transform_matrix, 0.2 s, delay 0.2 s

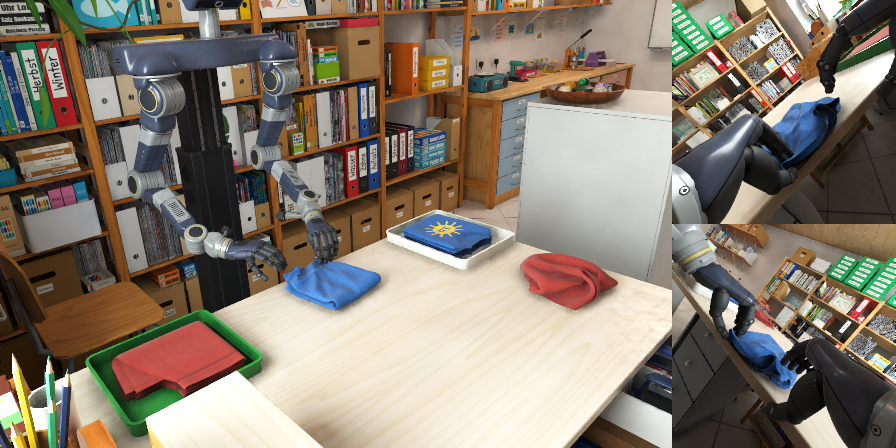R 403 -112 39, 51 35 -79, 65 45 61, 60, tips 15 9 124, 21 84 125, 4 84 125, -13 84 122, -28 87 109. L 432 44 25, 49 -23 -84, -76 36 -54, 12, tips 15 -23 124, 21 -51 125, 4 -51 126, -13 -49 122, -28 -53 109. Base. Camera 1509 -846 717, -69 61 -38, 68 73 -5
right matrix: -0.566 0.650 0.507 0.403 0.824 0.447 0.347 -0.112 -0.001 0.615 -0.789 0.039; gripper: 0.060; thumb: 0.015 0.009 0.124; index: 0.021 0.084 0.125; middle: 0.004 0.084 0.125; ring: -0.013 0.084 0.122; little: -0.028 0.087 0.109
left matrix: -0.432 -0.759 0.487 0.432 -0.902 0.363 -0.234 0.044 0.001 -0.540 -0.842 0.025; gripper: 0.012; thumb: 0.015 -0.023 0.124; index: 0.021 -0.051 0.125; middle: 0.004 -0.051 0.126; ring: -0.013 -0.049 0.122; little: -0.028 -0.053 0.109
base: 0.000 0.000 0.000

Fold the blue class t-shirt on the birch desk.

right matrix: -0.566 0.649 0.508 0.402 0.824 0.448 0.347 -0.113 -0.002 0.615 -0.789 0.039
left gripper: 0.000; thumb: 0.018 -0.054 0.115; index: 0.019 -0.035 0.119; middle: 0.005 -0.043 0.121; ring: -0.013 -0.047 0.122; little: -0.028 -0.049 0.109
